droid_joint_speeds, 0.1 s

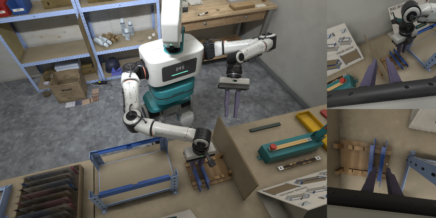R joints 85 20 -81 69 -97 96 59, 559 -116 945, -1 0 -100, -18 -98 0, 28. L joints 113 53 -89 129 -105 62 53, 486 87 1151, 65 -41 -64, -53 -85 0, 28. Torso joints 373. Base. Camera 877 -399 1835, -61 25 -75, 41 91 -4

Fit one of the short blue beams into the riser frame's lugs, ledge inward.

[0.00, 0.00, 0.00, -0.02, 0.00, 0.00, -0.01, 0.78, -0.01, -0.01, 0.00, -0.01, 0.00, 0.00, 0.00, 0.78, 0.000, 0.000, 0.000, 0.00]
